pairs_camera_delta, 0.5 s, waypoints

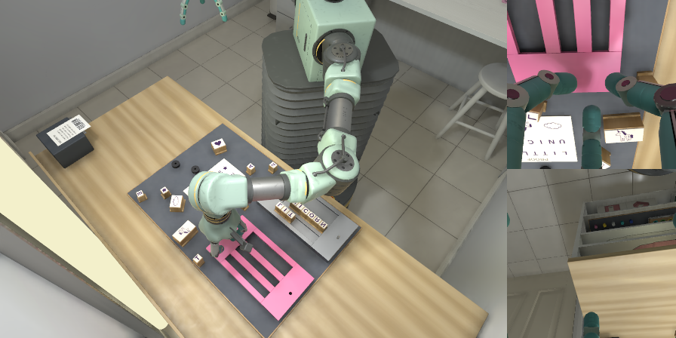R -175 -543 1166, 1 57 82, 13 81 -57, 142, tips 0 -82 147, 71 41 147, -71 41 147. L -76 177 846, 1 56 83, -27 80 -53, 29, tips 0 23 147, 20 -12 146, -20 -11 147. Base. Camera 882, -1 -57 -82

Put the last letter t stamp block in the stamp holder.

R: position x=+0 y=+0 z=+0 rotation rx=-0.1 ry=+0.0 rz=+0.0 | L: position x=-70 y=+38 z=-3 rotation rx=-0.8 ry=+14.1 rz=+20.5 grip=-1 index index_x=+0 index_y=+0 index_z=+0 middle middle_x=+0 middle_y=+0 middle_z=+0 | base forward=+0 left=+0 turn_left=+0.0
